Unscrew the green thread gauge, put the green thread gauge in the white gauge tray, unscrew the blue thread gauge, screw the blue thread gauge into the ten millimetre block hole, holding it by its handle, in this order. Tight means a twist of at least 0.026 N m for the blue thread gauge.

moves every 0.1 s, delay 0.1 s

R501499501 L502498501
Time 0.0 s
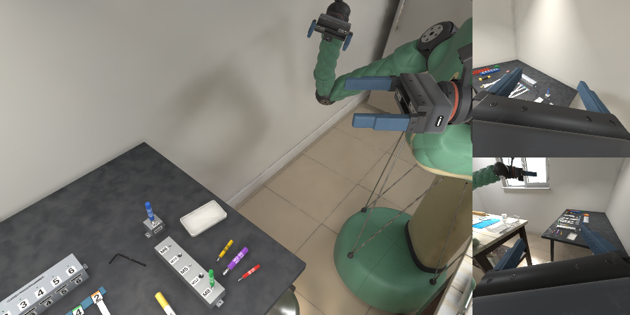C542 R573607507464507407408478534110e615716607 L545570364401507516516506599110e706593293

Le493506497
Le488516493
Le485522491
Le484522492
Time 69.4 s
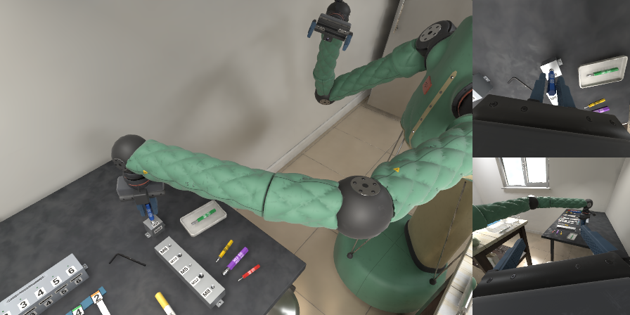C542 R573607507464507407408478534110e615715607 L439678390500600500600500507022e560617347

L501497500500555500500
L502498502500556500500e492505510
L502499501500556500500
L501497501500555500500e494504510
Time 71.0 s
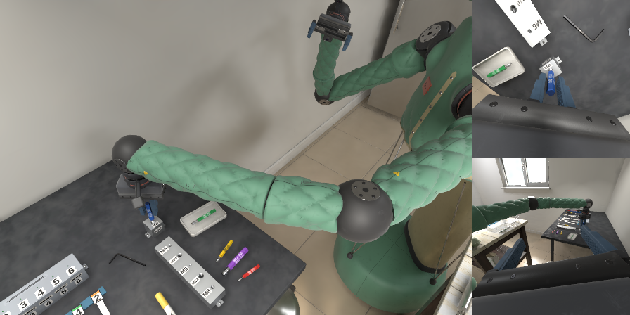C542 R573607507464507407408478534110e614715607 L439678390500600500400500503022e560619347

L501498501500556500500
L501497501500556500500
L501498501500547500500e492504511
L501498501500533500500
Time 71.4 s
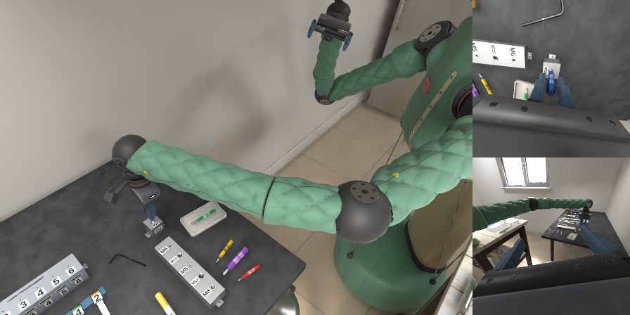C542 R573607507464507407408478534110e615715607 L439678390500600500443500582022e560620347

L502497501500519500500
L502498501500512500500
L501498500500506500500
hold
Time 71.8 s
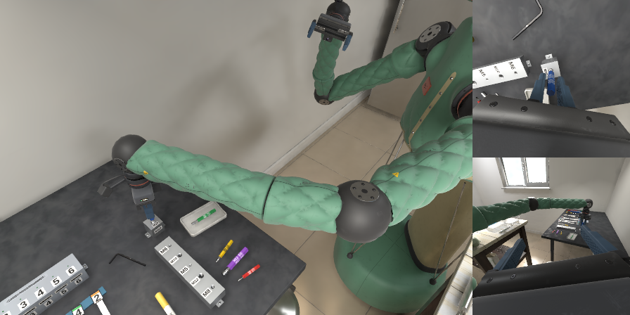C542 R573607507464507407408478534110e614715607 L439678390500600500466500594022e560620347

hold
L502498501500500501486
hold
hold
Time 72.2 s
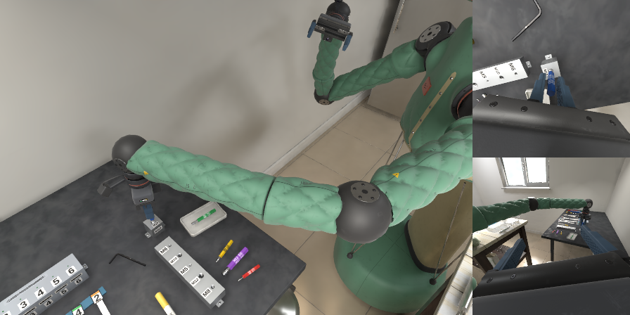C542 R573607507464507407408478534110e614715607 L439678390500600500469500595022e560620347

hold
hold
hold
L501498501500494500500
L501498501500474500500e492501511
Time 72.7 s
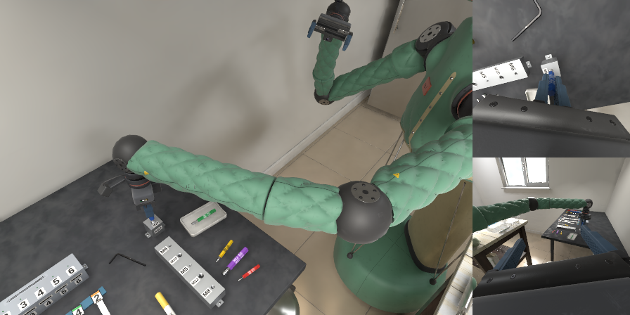C542 R573607507464507407408478534110e614715607 L439678390500600500467500595011e560620347

L501498501500455500500
L501498501500446500500
L501498501500444500500e492502511
L501498501500444500500
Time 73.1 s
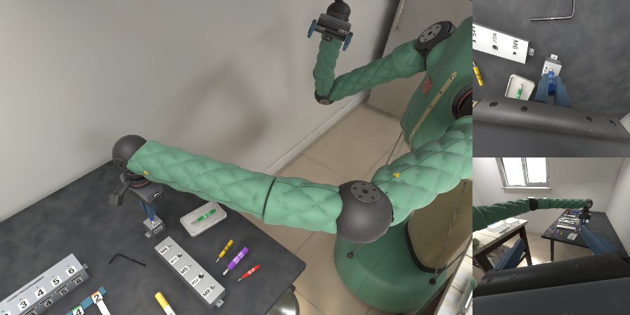C542 R573607507464507407408478534110e614715607 L439678390500600500416500555011e560620347

L501498501500444500500
L501498501500444500500e495502509
L501498501500444500500
L501498501500445500500e492501511
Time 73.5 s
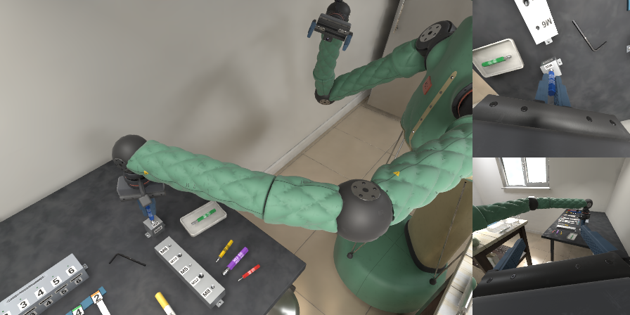C542 R573607507464507407408478534110e615715607 L440678390500600500404500474011e560619347

L501498501500445500500
L500498501500443501500
L500498501500444501500e494502509
L500498501500444500500
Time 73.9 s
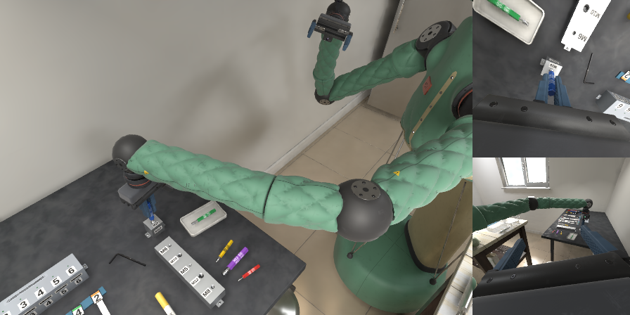C542 R573607507464507407408478534110e615715607 L440677390500600500455500411011e560619347

L500498501500445500500e493500511
L500498501500444501500
L500498501500445501500
L500498500500444500500e495503509
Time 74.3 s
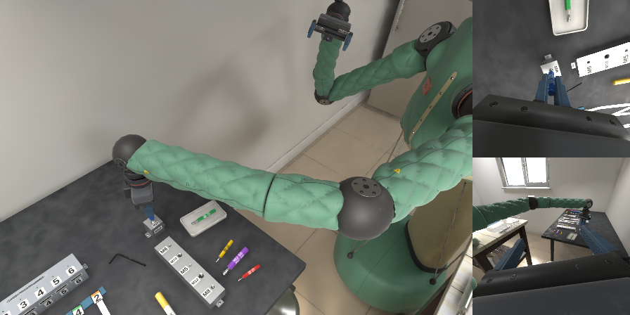C542 R573607507464507407408478534110e614716607 L440677390500600500536500407011e560618347

L500498500500445500500
L500498501500444501500e494501509
L500498500500444501500
L501498500500443500500e492502510
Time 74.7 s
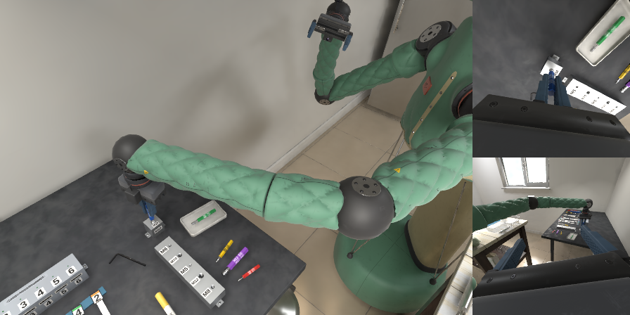C542 R573607507464507407408478534110e614715607 L440677390500600500593500463011e560617347

L501498500500443500500
L501498500500444500500e493500510
L501498500500448500500
L501498500499457500500
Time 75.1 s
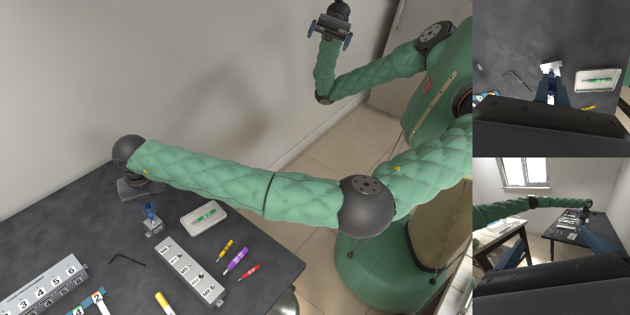C542 R573607507464507407408478534110e615715607 L439677390500600500589500545011e560616347

L501498500499470500500
L501498501500484500500
hold
L501498500
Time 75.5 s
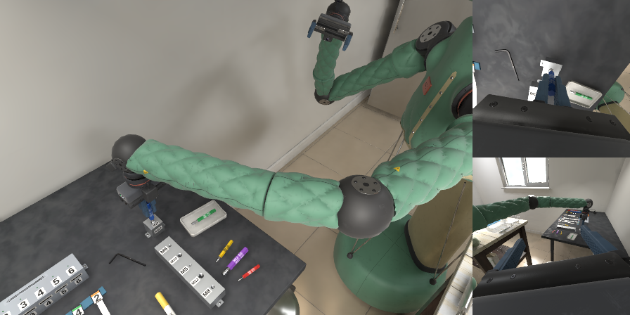C542 R573607507464507407408478534110e614715607 L439677390500600500566500575011e560616347

hold
L501498500500500500511
hold
hold
hold
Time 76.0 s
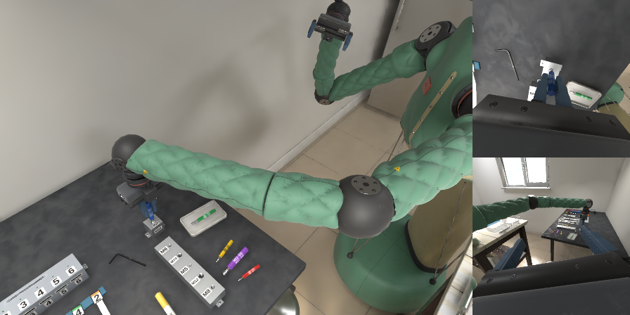C542 R573607507464507407408478534110e614715607 L439677390500600500566500575022e560616347

L502498501500506501500
L502497501500526501500e494503508
L502497501500545500500
L501497502500554500500e492505511
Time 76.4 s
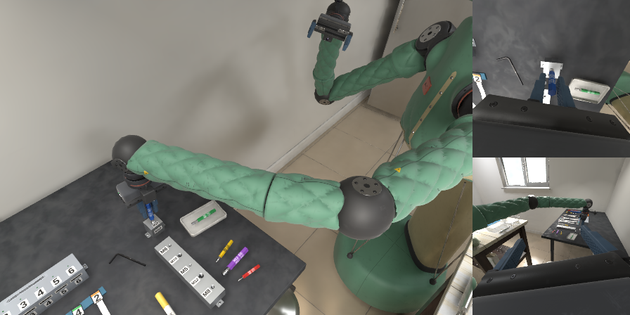C542 R573607507464507407408478534110e614715607 L439677390500600500583500555022e560616347

L501499501499556500500
L501498501499555500500e494505510
L502499501500556500500
L501497501500556500500e493504510
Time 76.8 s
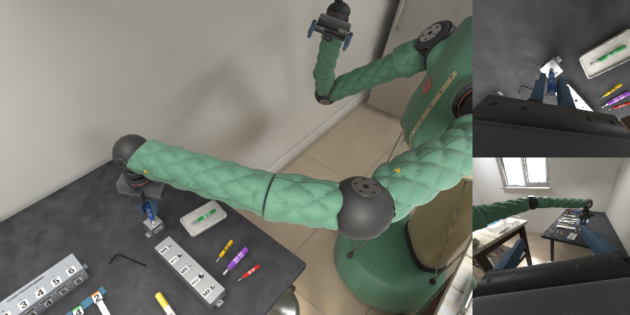C542 R573607507464507407408478534110e615715607 L439677390500600500597500475022e560617347

L501498501500555500500
L501497501500556500500e493505510
L502498500500557500500
L502498501500557500500e493502510
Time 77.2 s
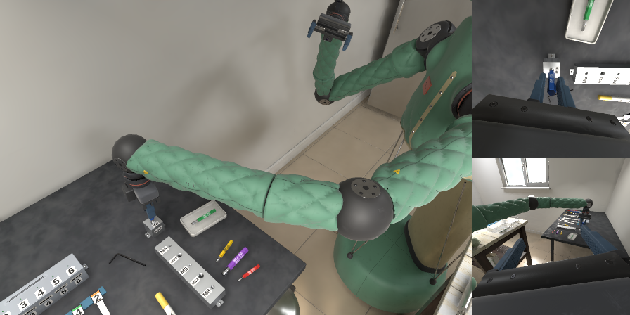C542 R573607507464507407408478534110e615715607 L439677390500600500547500412022e560618347

L502499501500556500500
L501497501500555500500
L501497501499555500500e494504510
L501498501499556500500
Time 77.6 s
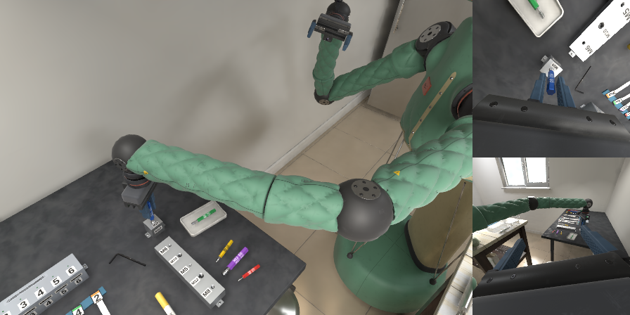C542 R573607507464507407408478534110e614715607 L439677390500600500465500406022e560618347

L501498501500556500500
L502498501500556500500e493505509
L502499500500555500500
L501497501500555500500e493501511
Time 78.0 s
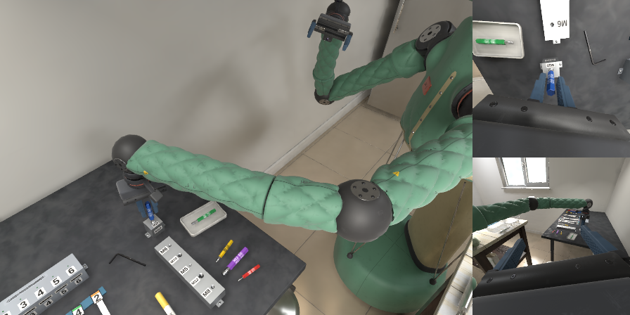C542 R573607507464507407408478534110e614715607 L439677390500600500407500464022e560619347

L501499501500555500500
L501496501500555500500
L502498500500556500500e495505508
L502498500500556501500
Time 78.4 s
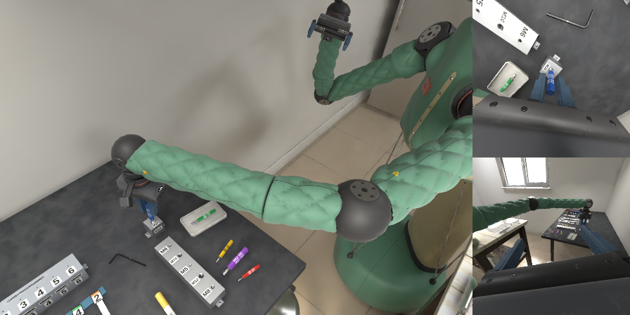C542 R573607507464507407408478534110e614715607 L439677390501600500410500544022e560619347

L502497501500552501500
L502499501500538500500e492503511
L501498502500526500500
L500497501499515500500
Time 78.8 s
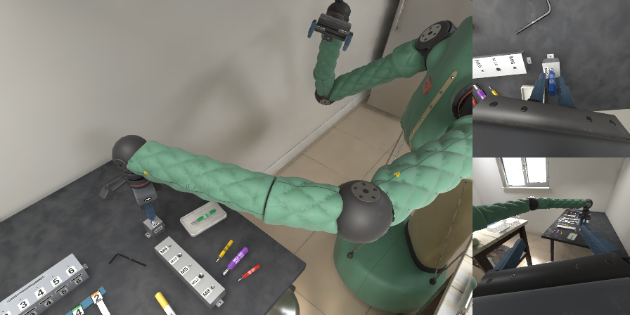C542 R573607507464507407408478534110e615715607 L440677390500600500454500589022e560619347

L501497501500508500500
L502498501500504500500
L502498500
hold
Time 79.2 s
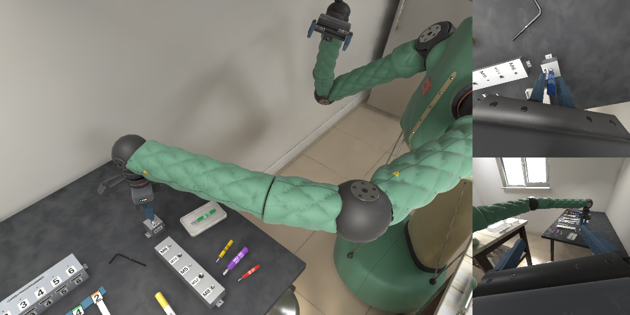C542 R573607507464507407408478534110e614715607 L439677390500600500469500595022e560619347

L501498501500500501486
hold
hold
hold
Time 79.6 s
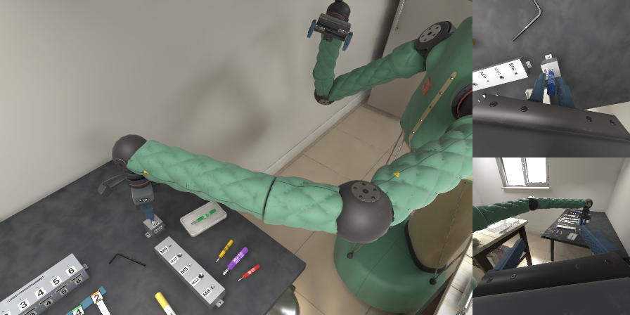C542 R573607507464507407408478534110e614715607 L439677390500600500469500595013e560619347

hold
hold
L501498501500494500500
L501498501500474500500
L502498501500455500500e493501510
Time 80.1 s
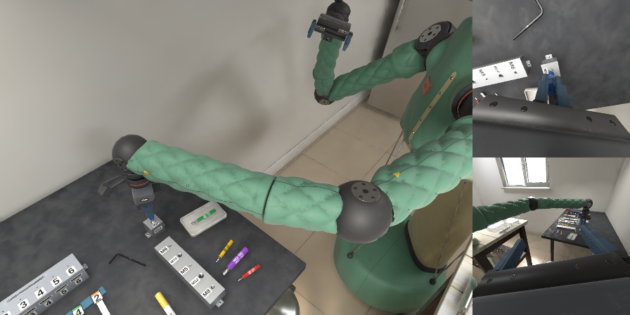C542 R573607507464507407408478534110e614715607 L439677390500600500461500592011e560619347

Re503503498 L502498501500445500500
L501498501500445500500
L501498501500445500500
L501498501500444500500
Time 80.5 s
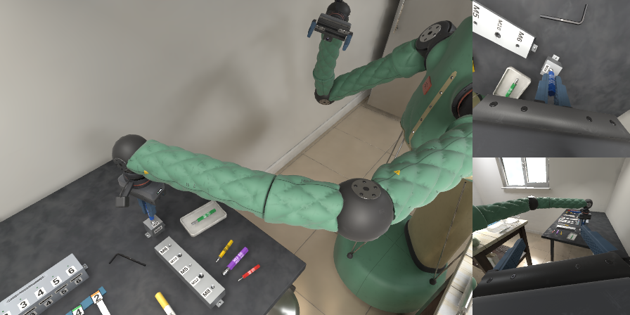C542 R573607507464507407408478534110e614715607 L439677390500600500407500537011e560618347

L501498501500444500500e493505510
L501498501500443500500
L501498501500444500500e492501511
L501498501500444500500
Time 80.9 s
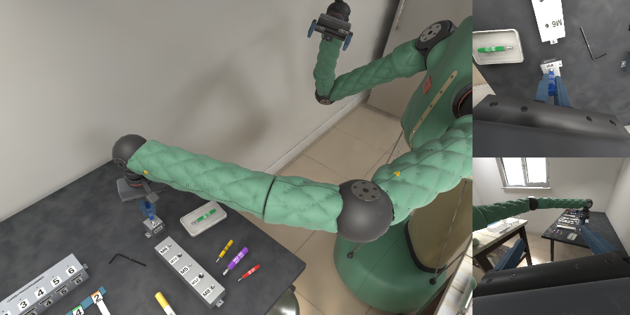C542 R573607507464507407408478534110e615715607 L440677390500600500411500454011e560619347

L500498501500445500500e494503510
L500498501500444501500
L500498501500444501500e494502509
L500498501500445500500
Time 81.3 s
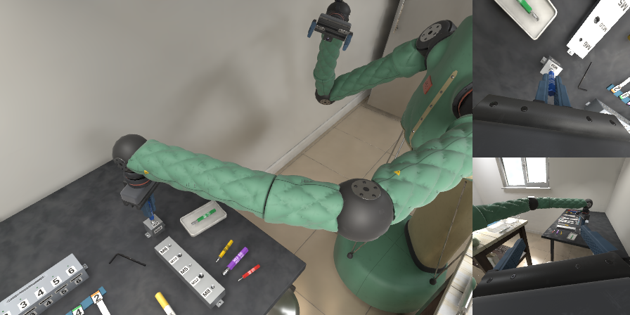C542 R573607507464507407408478534110e615715607 L440677390500600500474500403011e560618347

L500498501500445500500e494502510
L500498501500444501500
L500498500500443501500e494499509
L500498500500444500500
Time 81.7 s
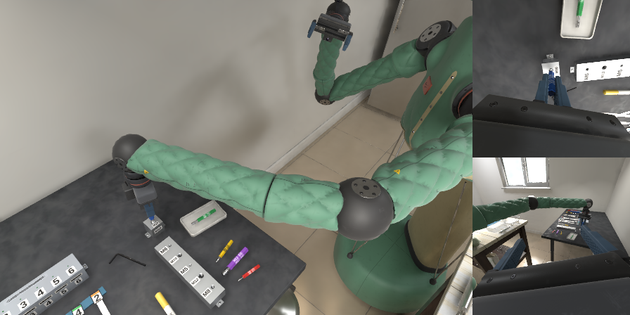C542 R573607507464507407408478534110e615715607 L440677390500600500554500416011e560618347

L500498500500445500500
L500498500500445501500e493501509
L500498500500444501500
L501498500500444500500
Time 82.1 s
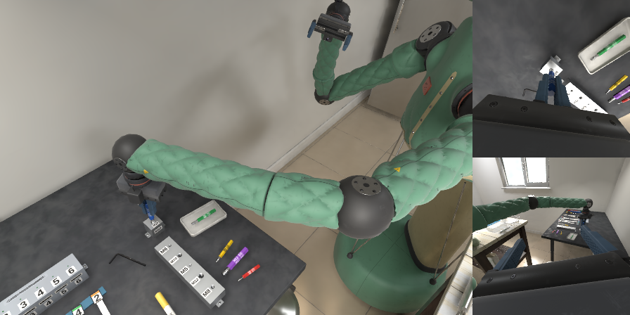C542 R573607507464507407408478534110e614715607 L440677390500600500599500484011e560617347

L501498500500444500500e492503510
L501498500500447500500
L501498500500456500500
L501498500499469500500e493500511
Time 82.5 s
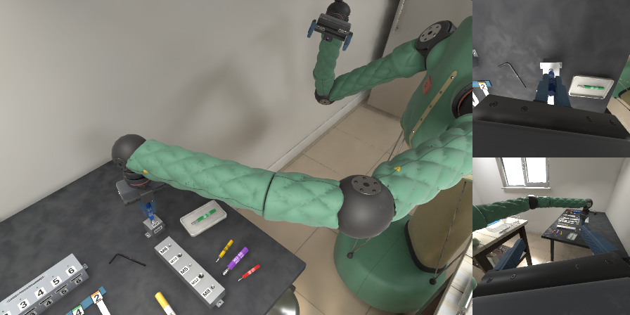C542 R573607507464507407408478534110e615715607 L439677390500600500580500560011e560616347

L501498500499484500500
hold
hold
L501498500500500500511
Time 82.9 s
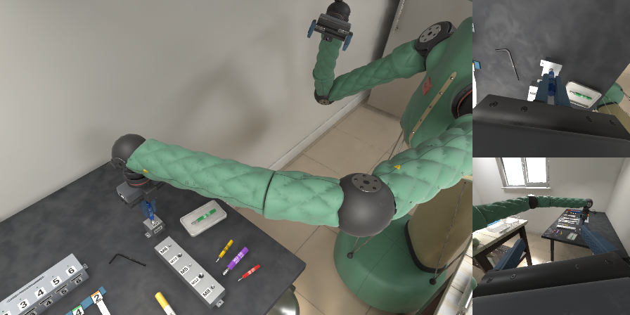C542 R573607507464507407408478534110e614715607 L439677390500600500566500575011e560615347

hold
hold
hold
L502497501500501500500
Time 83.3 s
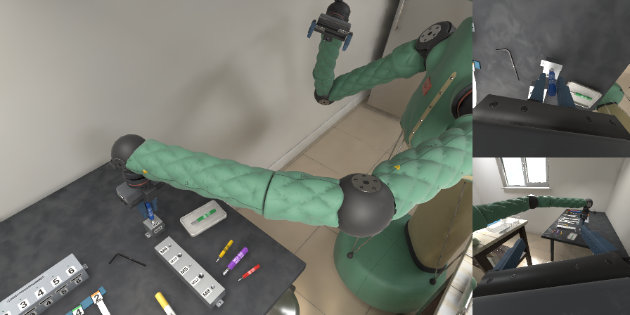C542 R573607507464507407408478534110e614715607 L439677390500600500566500575022e560615347

L502497501500515500500
L502498501500537500500
L502499501500551500500e494506509
L501498501500556500500
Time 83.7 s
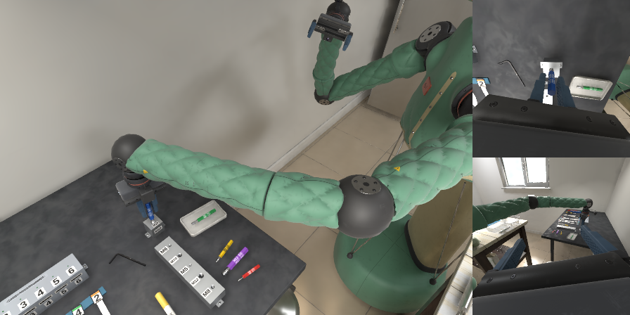C542 R573607507464507407408478534110e614715607 L439677390500600500588500547022e560616347

L501497501500556501500
L501498501500555500500e494504510
L501498501500557500500
L501497502500557500500
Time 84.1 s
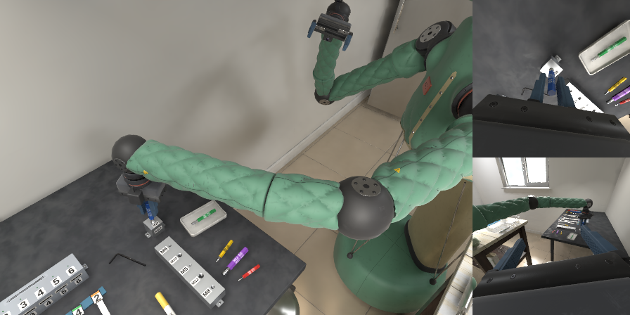C542 R573607507464507407408478534110e614715607 L439677390500600500597500477022e560617347

L502498500500555500500e494504509
L501497500500556500500
L501497501500557500500
L502499502500556500500e493505510
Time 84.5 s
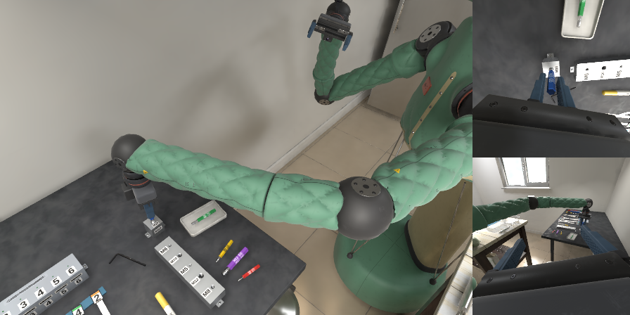C542 R573607507464507407408478534110e614715607 L439677390500600500547500412022e560617347

L502498501500555500500
L501497500500555500500
L501498501500556500500e494504510
L502499501500555500500
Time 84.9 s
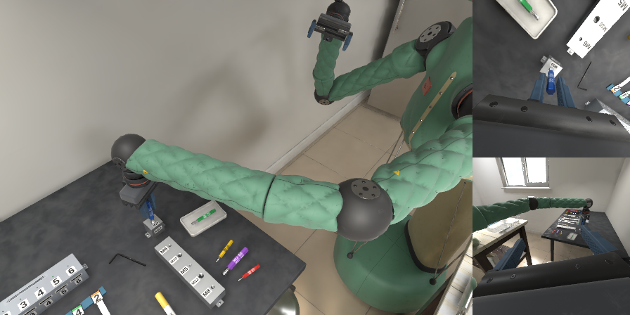C542 R573607507464507407408478534110e614715607 L439677390500600500456500410022e560618347

L502497501500556500500
L501498501500556500500e494504510
L501499501500555501500
L501497501500556501500
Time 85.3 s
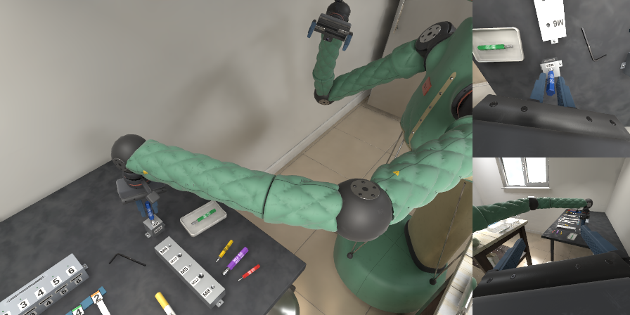C542 R573607507464507407408478534110e614715607 L439677390500600500404500472022e560618347

L502498500499557500500e493503510
L501498501499555500500
L501497501500556500500
L502498501500556500500e495505508
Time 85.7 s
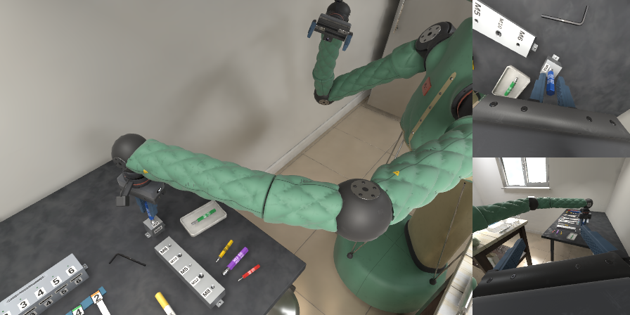C542 R573607507464507407408478534110e614715607 L439677390500600500410500544022e560619347

L502498501500546500500
L502498501500532500500
L501499501500520500500
L501497501500512500500
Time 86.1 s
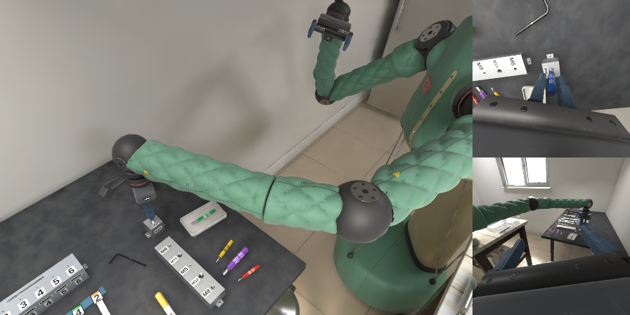C542 R573607507464507407408478534110e615715607 L440677390500600500460500592022e560619347

L501497501500506500500
hold
hold
L501498501500500501486
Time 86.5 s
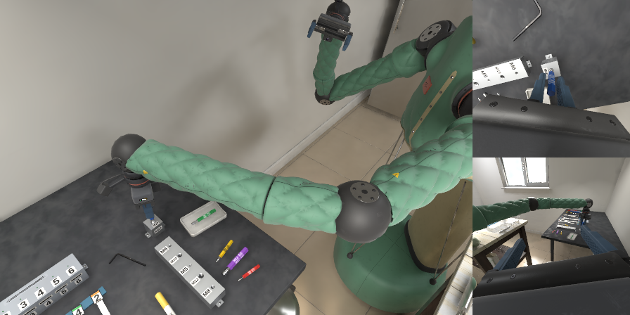C542 R573607507464507407408478534110e615715607 L439677390500600500468500595022e560620347

hold
hold
L502498501
L502498501500494500500
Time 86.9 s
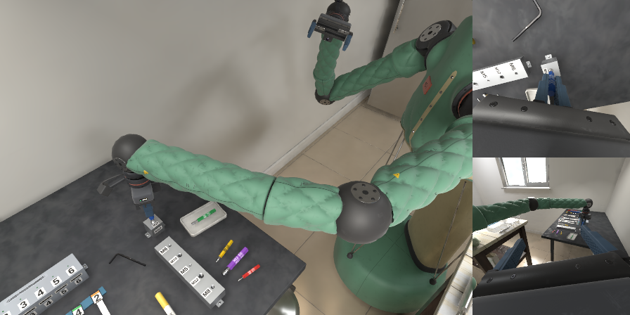C542 R573607507464507407408478534110e615715607 L439677390500600500468500595011e560620347

L502498501500474500500e493501510
L502498501500455500500
L502498501500446500500e493502510
L502498501500444500500
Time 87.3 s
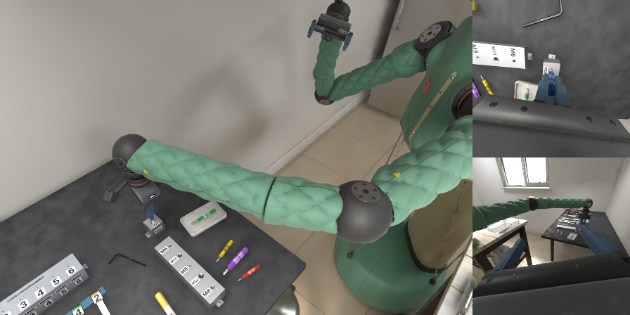C542 R573607507464507407408478534110e615715607 L439677390500600500429500571011e560619347

L501498502500444500500e493501511
L501498502500444500500
L501498502500445500500
L501498501500444500500e492502511
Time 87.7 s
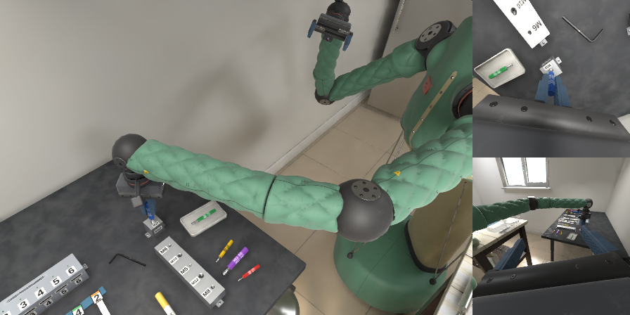C542 R573607507464507407408478534110e615715607 L440677390500600500400500495011e560619347

L501498501500444500500
L501498501500444500500e493503510
L500498501500444501500
L500498501500444501500e493500510
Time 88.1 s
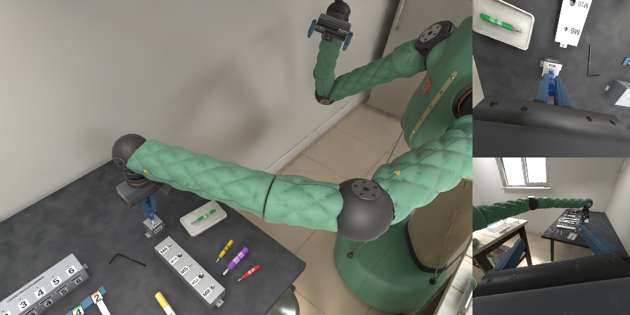C542 R573607507464507407408478534110e615715607 L440677390500600500429500429011e560618347

L500498501500445500500
L500498501500445500500
L500498501500444501500e493501509
L500498501500445501500
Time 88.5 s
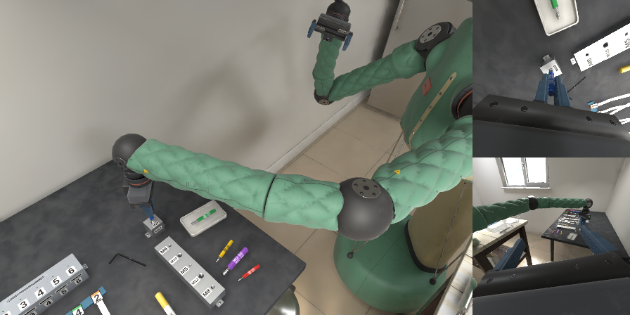C542 R573607507464507407408478534110e614716607 L440677390500600500516500401011e560618347

L500498500500445500500
L500498500500444500500e494501510
L500498500500444501500
L500498500500444500500
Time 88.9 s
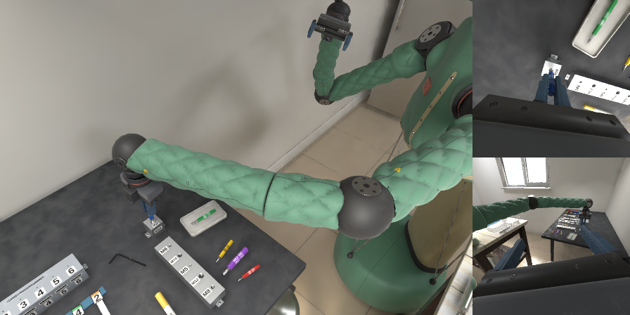C542 R573607507464507407408478534110e614715607 L440677390500600500584500446011e560617347

L500498500500444500500e493503510
L500498500499445501500
L501498500499445500500e494501510
L501498500500447500500
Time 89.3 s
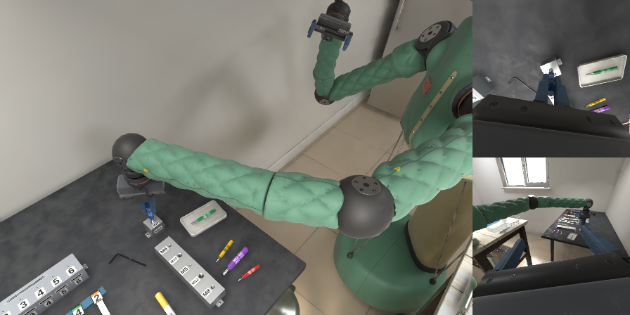C542 R573607507464507407408478534110e614715607 L439677390500600500596500526011e560616347

L501498500500457500500
L501498500500471500500e495502509
L501498500500484500500
hold
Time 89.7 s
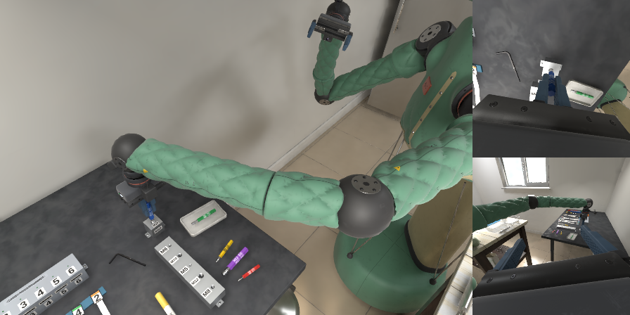C542 R573607507464507407408478534110e614715607 L439677390500600500567500574011e560616347

hold
L502498500500501500511
hold
hold
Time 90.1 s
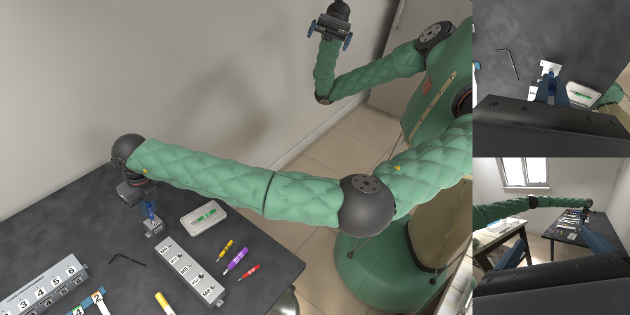C542 R573607507464507407408478534110e614715607 L439677390500600500566500575015e560616347

hold
hold
L501498502499514500500
L501498501500537500500
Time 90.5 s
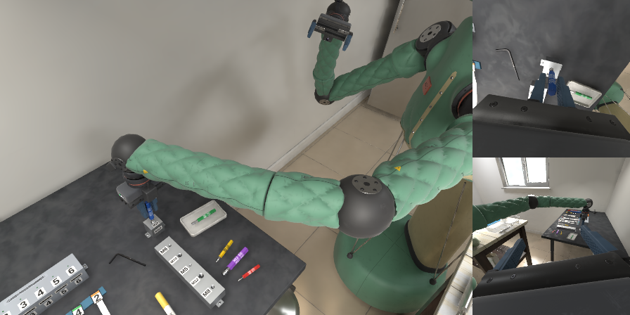C542 R573607507464507407408478534110e614715607 L439677390500600500568500573022e560616347

L501498501500551500500e495505509
L501498500500555501500
L501497501500556500500e494504510
L502498501500555500500
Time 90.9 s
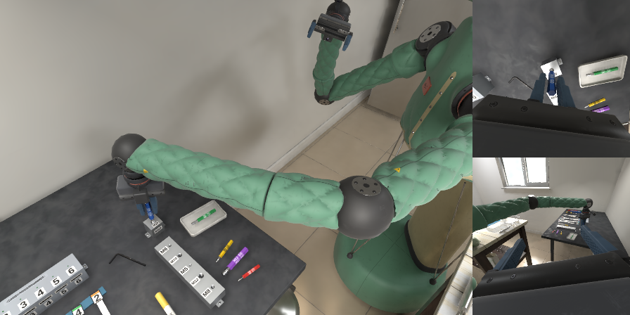C542 R573607507464507407408478534110e614715607 L439677390500600500600500507022e560616347

L501497501500556500500e493505510
L501498500500555500500
L501497501500556500500e494503510
L502499501500557500500
